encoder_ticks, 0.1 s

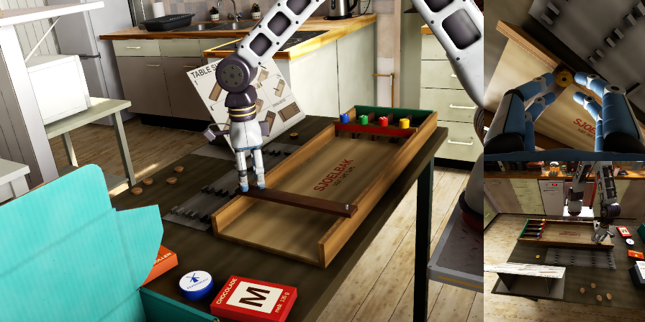R joints -20 26 106 0 48 71, 794 178 84, -1 0 -100, 63 -78 0, 31, tips 18 -23 147, 18 24 146, -18 23 147, -18 -23 147. Torso joints 362. Base. Camera 227 961 543, 55 -74 -39, -82 -55 -12
1823,2344,3253,2049,2599,2856,31,18,-23,147,18,24,146,-18,23,147,-18,-23,147,362,0,0,2048

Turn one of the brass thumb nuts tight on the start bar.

1832,2350,3242,2046,2603,2491,31,18,-23,147,18,23,146,-18,23,147,-18,-24,147,362,0,0,2048
